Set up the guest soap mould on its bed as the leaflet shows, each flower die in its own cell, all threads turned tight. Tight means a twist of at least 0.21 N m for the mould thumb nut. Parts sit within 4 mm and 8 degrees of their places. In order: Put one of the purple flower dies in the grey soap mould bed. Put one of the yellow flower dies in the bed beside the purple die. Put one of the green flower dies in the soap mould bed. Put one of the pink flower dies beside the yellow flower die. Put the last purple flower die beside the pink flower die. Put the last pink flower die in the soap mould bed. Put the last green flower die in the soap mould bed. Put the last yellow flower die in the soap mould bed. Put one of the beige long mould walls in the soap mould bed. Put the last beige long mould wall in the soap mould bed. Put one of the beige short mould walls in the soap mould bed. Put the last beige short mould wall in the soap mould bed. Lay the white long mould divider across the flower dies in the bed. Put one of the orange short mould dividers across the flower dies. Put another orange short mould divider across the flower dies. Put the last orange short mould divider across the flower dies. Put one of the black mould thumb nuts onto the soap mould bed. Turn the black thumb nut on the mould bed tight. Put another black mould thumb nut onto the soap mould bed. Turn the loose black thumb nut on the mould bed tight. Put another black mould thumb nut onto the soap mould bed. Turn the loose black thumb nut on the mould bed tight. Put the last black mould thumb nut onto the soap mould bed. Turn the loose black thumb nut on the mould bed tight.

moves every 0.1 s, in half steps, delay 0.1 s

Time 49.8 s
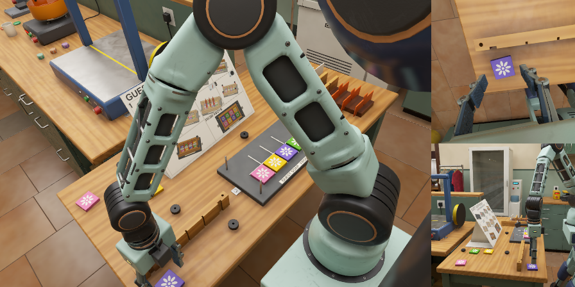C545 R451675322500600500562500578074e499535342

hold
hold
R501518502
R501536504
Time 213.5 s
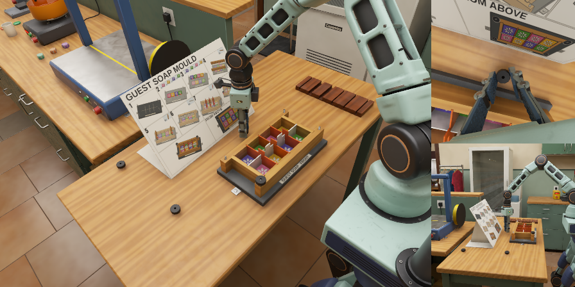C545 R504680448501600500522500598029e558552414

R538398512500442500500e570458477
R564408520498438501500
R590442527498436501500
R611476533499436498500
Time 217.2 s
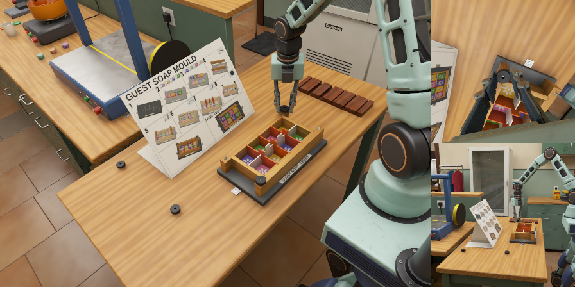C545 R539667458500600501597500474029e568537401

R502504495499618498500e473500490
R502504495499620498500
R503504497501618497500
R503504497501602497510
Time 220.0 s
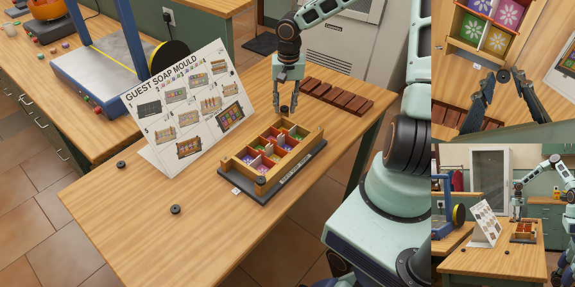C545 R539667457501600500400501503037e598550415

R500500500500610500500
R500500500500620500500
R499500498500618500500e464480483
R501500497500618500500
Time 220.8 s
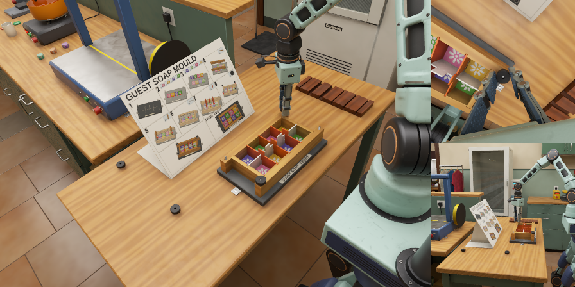C545 R539667457500600500505500600029e582541408

R503502497499618498500e469492485
R503502497499616498500
R503502497499616498500
R502502495499618498500
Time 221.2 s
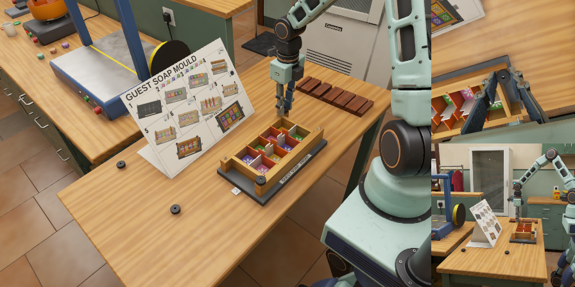C545 R539667458500600500581500559029e575539404

R502502495499618498500
R502504495499618498500
R502504495499618498500e471496489
R502504495499618498500
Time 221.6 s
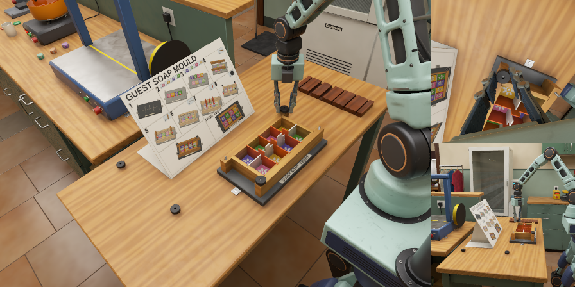C545 R539667458500600500596500474029e567538401

R502504495499616498500
R502504495501616497500
R502504495501618497500
R503504497499610498500e473502490
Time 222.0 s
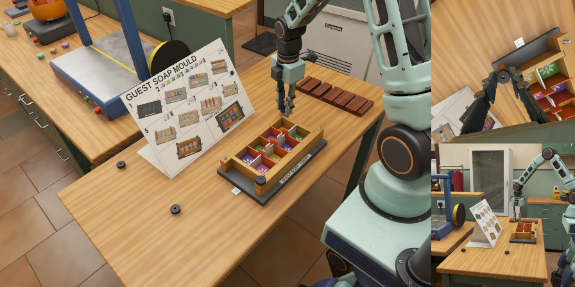C545 R539667458500600501539501408029e561537399

R503504497499568498500
hold
hold
R503504497500500500500
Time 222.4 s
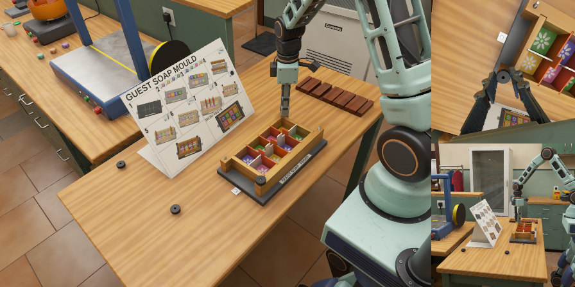C545 R539667458500600500487500401029e557537397

hold
hold
R500500500500500500500
hold
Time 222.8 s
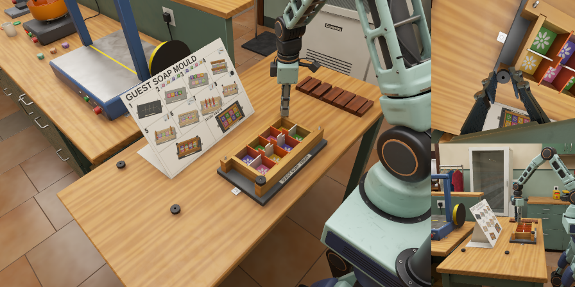C545 R539667458500600500487500401029e557537397

hold
hold
R501502497499448498510
R501502497499398498509
R503504497498382501500
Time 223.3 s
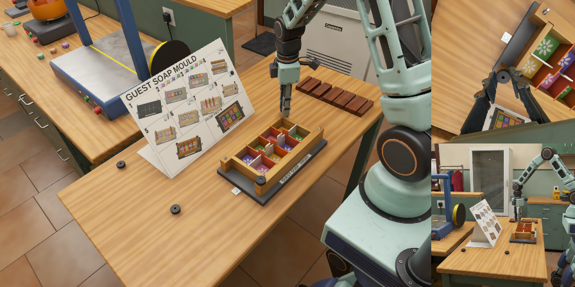C545 R539667458501600500513500401029e558537398

R503504497498382501500
R501504497497382499500
R499502496497380499500
R500500500498384501500e538504516
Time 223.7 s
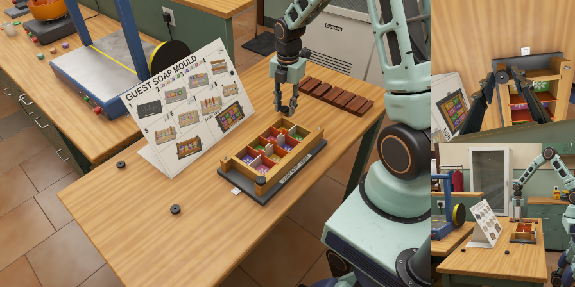C545 R539668457501600500586499448038e564537400

R500500500498382501500
R500500500498382501500
R498500501498382501500
R500500500498384501500
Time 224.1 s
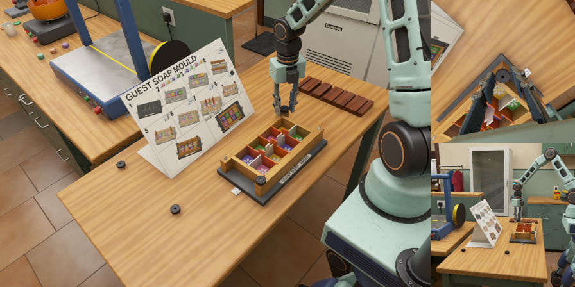C545 R539668457501600500594499535038e571538403

R500500500499382503500
R500500500501382502500e540510518
R500500500500382500500
R500500500500386500500
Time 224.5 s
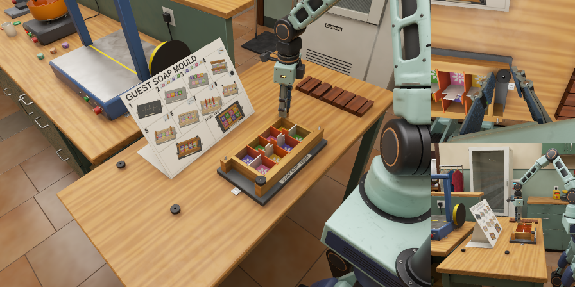C545 R539668457500600501540499591038e579540406

R498500501500384500500
R500500500500382500500
R500500500498382501500e543522519
R500500500498382501500
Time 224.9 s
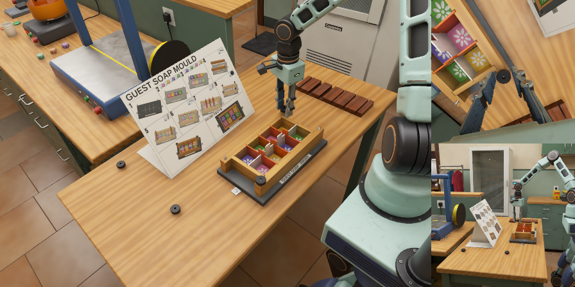C545 R539668457501600501445500584038e587543410

R501500502500382500500
R498498501500382500500
R500500500500398500486e536526517
R500500500500484500500
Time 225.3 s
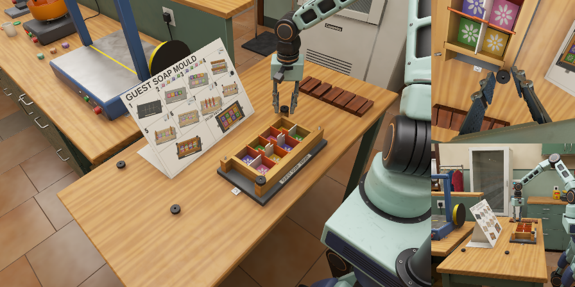C545 R539668457501600500401501510038e595548414

R500502500500572500500
R497500499500610500500
R500500500500618500500
R502500499500616500500e464478483
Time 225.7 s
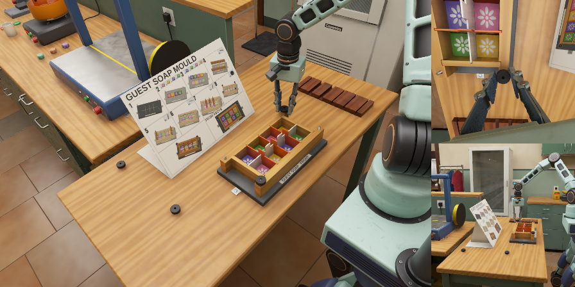C545 R539668457500600500417500556029e593547413

R502502499502620499500
R502502499499618498500
R501502497499616498500
R503502497499618498500e467486484
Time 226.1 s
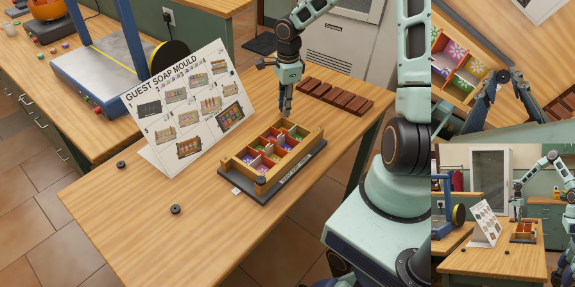C545 R539668457500600500494500600029e585542409

R503502497499618498500
R503502497499616498500
R503502497499616498500
R502502495499618498500
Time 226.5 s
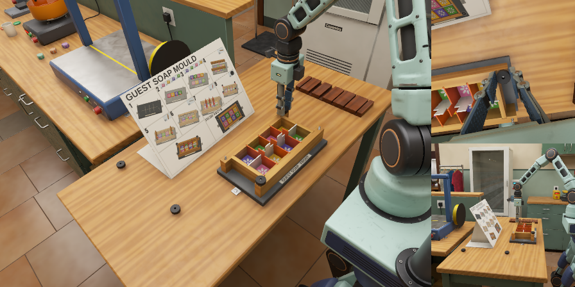C545 R539668458500600500574500567029e577539405

R502502495499616498500e470496487
R502504495499616498500
R502504495499618498500
R502504495499618498500
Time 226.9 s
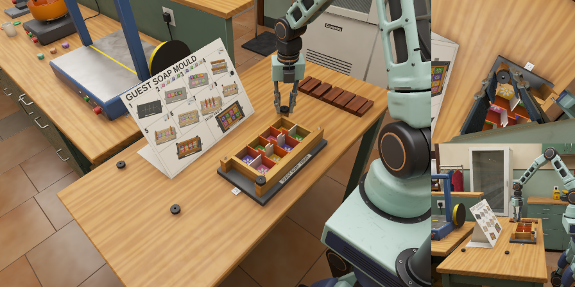C545 R539668458500600501599500483029e570538402

R502504495499616498500
R502504495499618498500
R502504495499616498500e471500489
R502504495499616498500
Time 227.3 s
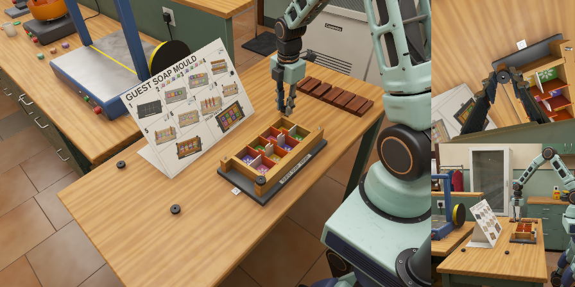C545 R539668458500600501549501413029e562537399

R502504495499602498510
R501504496499518498509
R501504497499428498500
R502502499500390500500
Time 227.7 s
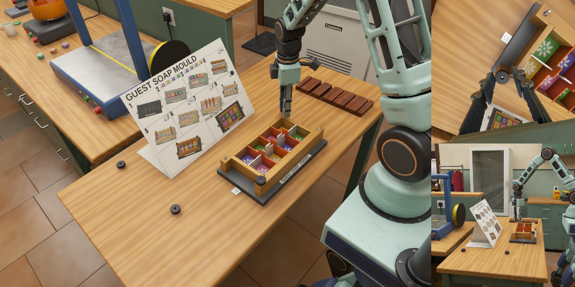C545 R539668457500600500514500401038e558537398

R500502500498384501500
R500502500498380501500e536502519
R500500500500380500500
R500500500500384500500
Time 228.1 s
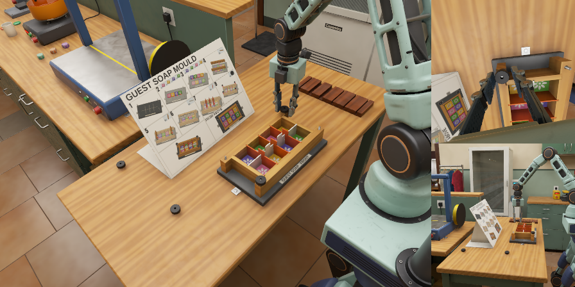C545 R539668457500600500580500440038e564537401

R498500501498384501500
R498500501498384501500
R500500500498382501500e538508516
R499500498500382500500
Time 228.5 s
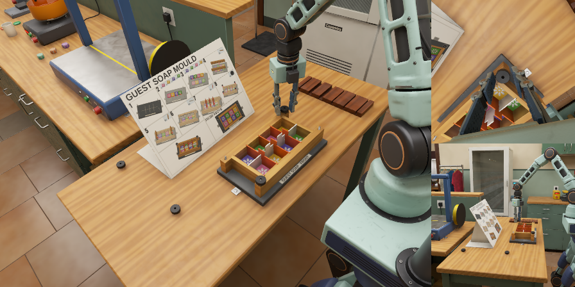C545 R539668457500600500594500535038e571538403

R500500500500384500500
R500500500500384500500
R501500502498384501500
R500500500498382501500e541516521
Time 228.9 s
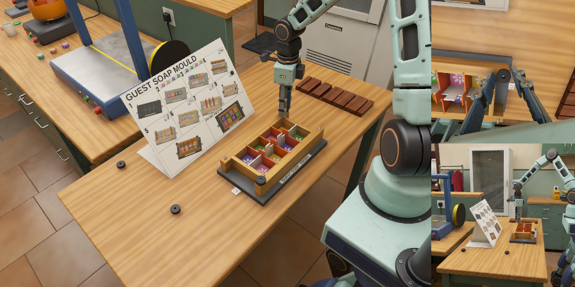C545 R539668457501600500531499595038e579540406

R498500501500382500500
R500500500500382500500
R500500500500382500500
R500500500500384500500e543524519
